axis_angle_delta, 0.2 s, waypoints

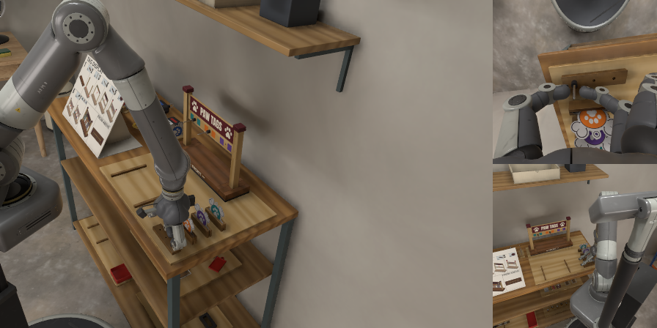R 320 -321 49, -1 0 -100, 57 82 -1, 15, tips 0 -20 158, 30 122 159, 0 18 160, -30 125 157. Base. Camera -377 -841 937, 75 33 -57, 47 -88 10

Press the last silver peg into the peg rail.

position: 0.0 -0.1 -0.7; rotation: -0.55 -0.83 0.10 0.2; gripper: 1.5; thumb: 0.0 0.0 0.0; index: 0.0 0.3 -0.3; middle: 0.0 0.0 0.0; ring: 0.0 0.0 0.0
base: 0.0 0.0 0.0
